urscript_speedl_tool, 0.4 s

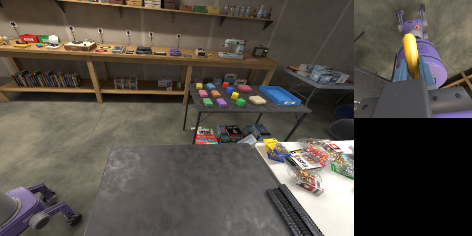R -1135 215 57, 10 98 19, -88 0 47, 24. Base. Camera 725, 5 60 80, 100 -8 0

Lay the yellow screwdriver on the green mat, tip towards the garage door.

speedl(in_tool([0.000, 0.000, 0.000, 0.00, 0.00, 0.00]), a=5)
rq_move(255)
set_base([0.029, 0.011, 0.008])
